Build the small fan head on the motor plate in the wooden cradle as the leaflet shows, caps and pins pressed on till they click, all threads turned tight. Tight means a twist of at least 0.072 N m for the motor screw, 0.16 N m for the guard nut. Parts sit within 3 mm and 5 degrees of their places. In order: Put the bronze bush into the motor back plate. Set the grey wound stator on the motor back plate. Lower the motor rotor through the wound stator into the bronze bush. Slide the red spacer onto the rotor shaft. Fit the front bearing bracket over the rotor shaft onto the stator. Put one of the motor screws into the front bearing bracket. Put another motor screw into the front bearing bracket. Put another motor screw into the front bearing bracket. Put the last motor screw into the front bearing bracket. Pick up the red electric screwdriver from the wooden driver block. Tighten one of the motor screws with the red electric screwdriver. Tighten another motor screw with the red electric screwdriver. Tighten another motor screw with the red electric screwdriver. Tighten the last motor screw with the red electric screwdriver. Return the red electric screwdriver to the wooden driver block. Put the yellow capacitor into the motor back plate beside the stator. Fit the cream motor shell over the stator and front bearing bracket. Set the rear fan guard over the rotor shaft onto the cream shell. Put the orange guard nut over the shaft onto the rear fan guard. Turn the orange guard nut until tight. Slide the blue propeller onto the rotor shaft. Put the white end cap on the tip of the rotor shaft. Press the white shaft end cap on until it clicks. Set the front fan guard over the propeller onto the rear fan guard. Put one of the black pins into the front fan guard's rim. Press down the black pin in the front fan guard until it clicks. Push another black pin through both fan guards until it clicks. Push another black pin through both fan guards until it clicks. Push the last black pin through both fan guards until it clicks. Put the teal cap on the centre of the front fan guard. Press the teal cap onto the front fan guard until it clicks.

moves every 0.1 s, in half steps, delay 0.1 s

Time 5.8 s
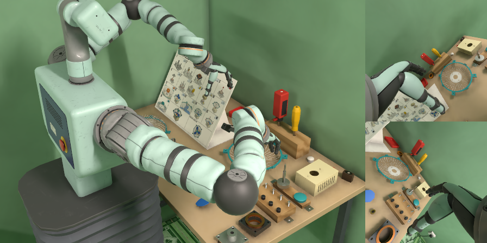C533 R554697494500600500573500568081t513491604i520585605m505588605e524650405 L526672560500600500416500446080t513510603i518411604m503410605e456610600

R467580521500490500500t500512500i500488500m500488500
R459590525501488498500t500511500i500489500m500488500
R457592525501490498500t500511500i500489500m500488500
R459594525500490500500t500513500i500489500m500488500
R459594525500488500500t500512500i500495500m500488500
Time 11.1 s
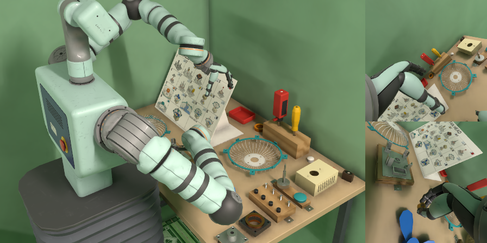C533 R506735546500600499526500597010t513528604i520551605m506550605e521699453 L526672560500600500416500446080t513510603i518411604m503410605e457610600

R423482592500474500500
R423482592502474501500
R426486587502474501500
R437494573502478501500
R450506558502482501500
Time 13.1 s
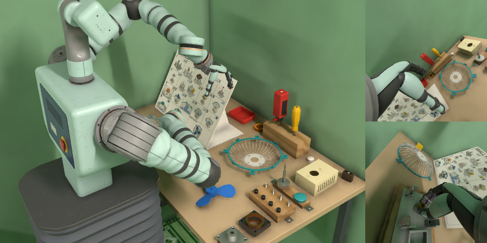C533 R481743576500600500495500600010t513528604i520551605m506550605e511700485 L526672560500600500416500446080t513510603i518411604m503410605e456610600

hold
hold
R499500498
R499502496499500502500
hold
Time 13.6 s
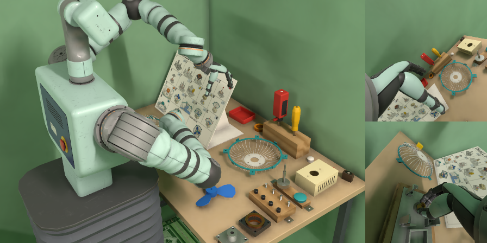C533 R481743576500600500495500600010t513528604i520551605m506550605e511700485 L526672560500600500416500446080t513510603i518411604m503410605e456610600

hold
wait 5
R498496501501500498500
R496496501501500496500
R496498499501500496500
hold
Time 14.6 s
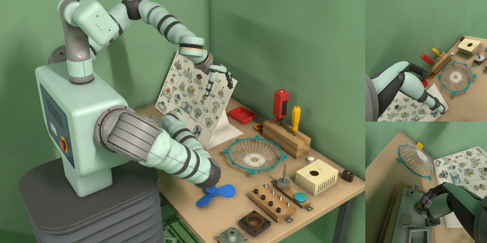C533 R480743576501600500495500600010t513528604i520551605m506550605e510701485 L526672560500600500416500446080t513510603i518411604m503410605e456610600

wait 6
R499496498
R499498498
hold
R498500499
R498500499
R500500500
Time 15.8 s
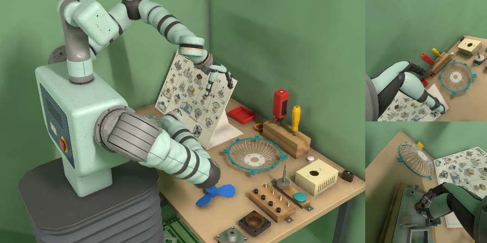C533 R480744576501600500495500600010t513528604i520551605m506550605e510701485 L526672560500600500416500446080t513510603i518411604m503410605e456610600

hold
hold
R498500499
R498502499
R499502498
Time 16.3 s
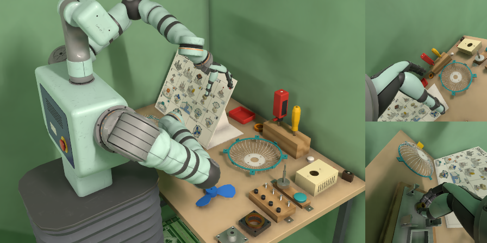C533 R480744576501600500495500600010t513528604i520551605m506550605e510701485 L526672560500600500416500446080t513510603i518411604m503410605e456610600

R499502498
hold
hold
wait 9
R499498498
hold
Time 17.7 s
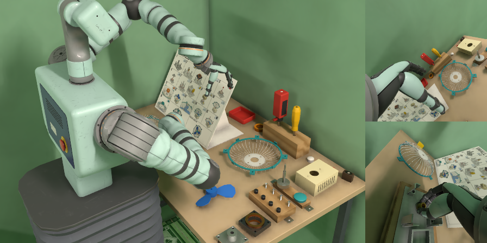C533 R480745576501600500495500600010t513528605i520550605m506550605e510701485 L526672560500600500416500446080t513510603i518411604m503410605e456610600

hold
R499500498
R499502498
R499504498
hold
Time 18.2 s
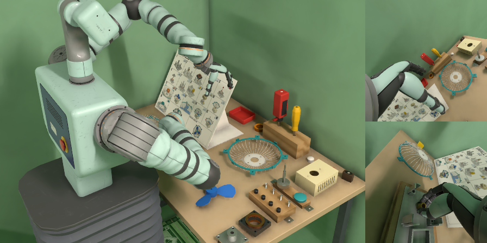C533 R480745576501600500495500600010t513528604i520551605m506550605e510701485 L526672560500600500416500446080t513510603i518411604m503410605e456610600

R499504498
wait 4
R499500498
R499496498
hold
hold
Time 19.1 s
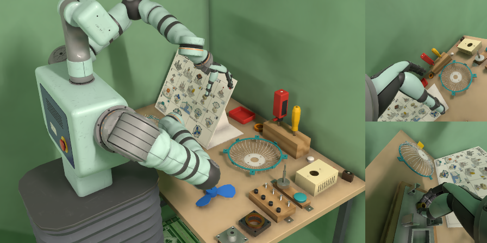C533 R480745576501600500495500600010t513528604i520551605m506550605e510701485 L526672560500600500416500446080t513510603i518411604m503410605e456610600

hold
hold
hold
hold
hold
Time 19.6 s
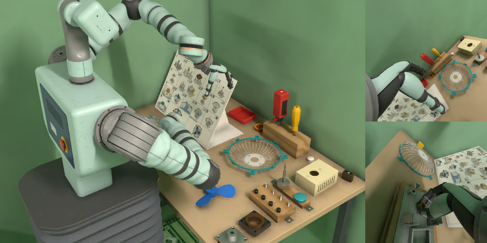C533 R480745576501600500495500600010t513528604i520551605m506550605e510701485 L526672560500600500416500446080t513510603i518411604m503410605e456610600

R498494499497500497500
R498492499495500494500
R496492501492500493500
R496490501490500493500
R498492501492500493500
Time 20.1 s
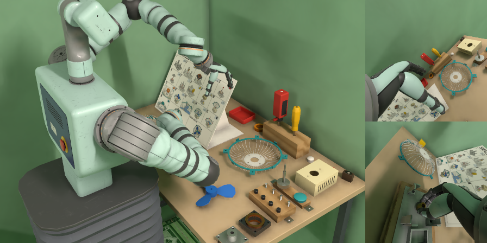C533 R480744576505600495495505600010t513528604i520551605m506550605e510700487 L526672560500600500416500446080t513510603i518411604m503410605e456610600

R498494499495500496500
R498494499497500497500
R498494499497500497500
hold
hold
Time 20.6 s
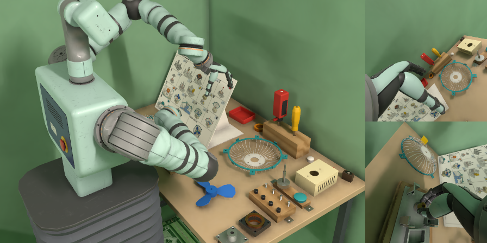C533 R480743576509599490496510599010t513528604i520551605m506550605e509699490 L526672560500600500416500446080t513510603i518411604m503410605e456610600

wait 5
R499500498501500502500
R501504496504500507500
R503504497506500508500
R501504498
R498502499
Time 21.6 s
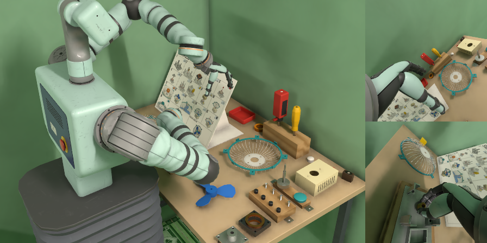C533 R481744576504600493495507600010t513528604i520551605m506550605e510699488 L526672560500600500416500446080t513510603i518411604m503410605e456610600

R498502499
hold
hold
hold
hold
Rt501502499i500499500
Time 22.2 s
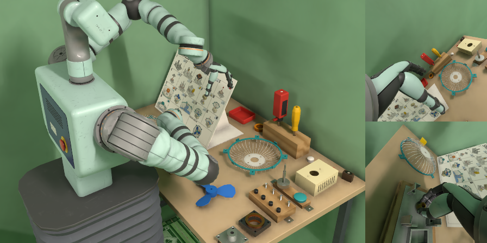C533 R480744576504600493495507600010t513528604i520551605m506550605e509700488 L526672560500600500416500446080t513510603i518411604m503410605e456610600

Rt500499500i500499500m500499500
Ri500501500m500501500
Rt500499500i500502500m500502500
Rt500498500i500503500m500503500
Rt500497500i500504500m500504500
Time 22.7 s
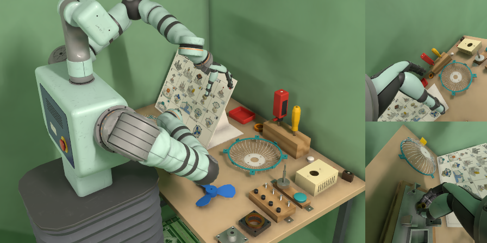C533 R480745576504600493495507600013t513526605i520551605m506552605e509700488 L526672560500600500416500446080t513510603i518411604m503410605e456610600

Rt500495500i500508501m500506500
Ri500509501
Ri500506501m500505501
Ri500501500m500504501
Ri500498500m500504501
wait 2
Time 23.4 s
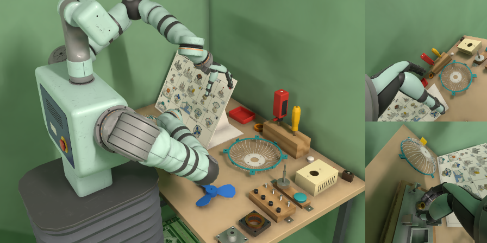C533 R480745576504600493495507600023t513521605i520558605m505557605e509700488 L526672560500600500416500446080t513510603i518411604m503410605e456610600

Rm500504500
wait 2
R498476499m500505501
R499454498t500497500i500503500m500507501
R505446489t500492500i500508500m500508500
R516448475500498500500t500486500i500514500m500511500
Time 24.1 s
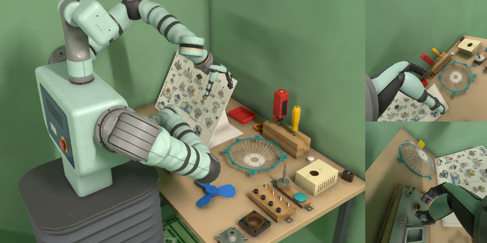C533 R481738576504600493495507600028t513520605i520559605m505562605e511698488 L526672560500600500416500446080t513510603i518411604m503410605e456610600

R529462457500492500500t500483500i500517500m500514500
R543478438499486502500t500482500i500518500m500516500
R557492419499484502500t500482499i500517499m500517500
R567498407501482502500t500487499m500513500
R568502403501482502500i500506499
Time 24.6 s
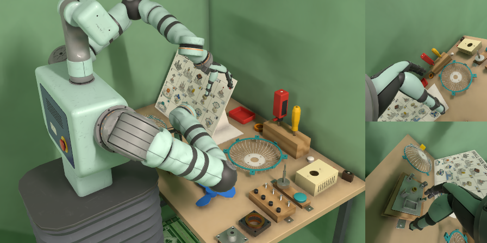C533 R494732557504600495483505598081t513493604i520587605m506587606e524694469 L526672560500600500416500446080t513510603i518411604m503410605e456610600

R569504401499484502500t500497499
R569504401499482502500
R568506403499478502500
R570508404499480502500
R570510404501482502500
